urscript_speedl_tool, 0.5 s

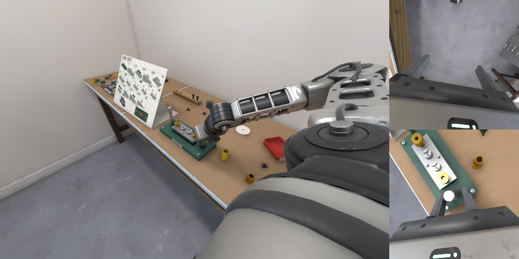R 36 412 428, -20 87 46, 92 0 39, 38. L -424 121 66, 0 100 0, -70 0 -72, 110. Base. Head -46 40. Camera 1265, 0 64 76, 100 0 0

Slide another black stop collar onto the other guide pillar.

speedl(in_tool([0.131, -0.037, -0.167, -0.01, 0.00, -0.01]), a=5) # right
rq_move(167) # right
speedl(in_tool([0.000, 0.000, 0.000, 0.00, 0.00, 0.00]), a=5) # left
rq_move(0) # left
set_base([0.000, 0.000, 0.000])
set_head([0.00, 0.00])
